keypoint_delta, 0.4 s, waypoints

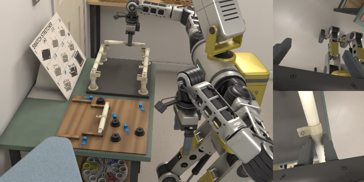R 6 789 1739, -3 100 3, 7 -3 100, 20. L 175 696 850, 0 100 0, -11 0 99, 110. Base. Camera 920, 3 53 85, 100 -5 0

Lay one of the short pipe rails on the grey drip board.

R507514497492499526489500487 L500500500
